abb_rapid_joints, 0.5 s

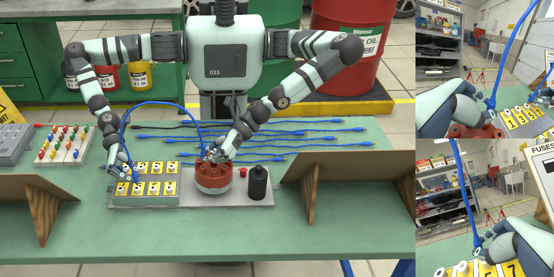R joints 110 85 46 120 0 15 -21, 522 -278 111, 43 77 -48, 86 -51 -4, 4, tips 12 27 105, 14 50 106, 6 38 53, -8 36 47. L joints 115 27 52 117 2 26 7, 494 -71 163, -3 -86 -51, -100 1 5, 5, tips 13 -27 103, 13 -50 105, 6 -38 52, -9 -36 47. Torso joints 694. Base. Camera 1279 -41 856, -78 -2 -63, -1 100 -2
T_ROB_R: MoveAbsJ [109.8,84.8,46.3,119.7,0.2,15.4,-20.5], vmax, fine, tool0;
T_ROB_R: g_MoveTo 3.9;
T_ROB_R: Set_thumb [12.2,27.4,104.6];
T_ROB_R: Set_index [14.0,49.6,106.0];
T_ROB_R: Set_middle [5.8,38.1,52.5];
T_ROB_R: Set_ring [-8.2,35.9,46.9];
T_ROB_L: MoveAbsJ [114.5,27.4,52.0,116.9,1.9,26.1,7.2], vmax, fine, tool0;
T_ROB_L: g_MoveTo 4.5;
T_ROB_L: Set_thumb [12.9,-26.9,103.4];
T_ROB_L: Set_index [13.2,-49.6,104.9];
T_ROB_L: Set_middle [5.9,-38.3,52.5];
T_ROB_L: Set_ring [-8.7,-35.9,46.6];
Set_torso [693.6];
Set_base [0.0,0.0,0.0];

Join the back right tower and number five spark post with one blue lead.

T_ROB_R: MoveAbsJ [111.2,84.2,46.7,120.2,4.3,18.0,-21.7], vmax, fine, tool0;
T_ROB_R: g_MoveTo 0.0;
T_ROB_R: Set_thumb [13.9,39.1,100.8];
T_ROB_R: Set_index [15.6,38.1,101.4];
T_ROB_R: Set_ring [-8.2,35.1,47.6];
T_ROB_L: MoveAbsJ [111.8,27.0,50.4,116.7,-2.2,29.2,1.5], vmax, fine, tool0;
T_ROB_L: g_MoveTo 0.0;
T_ROB_L: Set_thumb [13.2,-34.9,100.9];
T_ROB_L: Set_index [14.9,-40.8,101.7];
T_ROB_L: Set_ring [-8.7,-35.9,47.0];
Set_base [-0.2,-0.1,0.0];
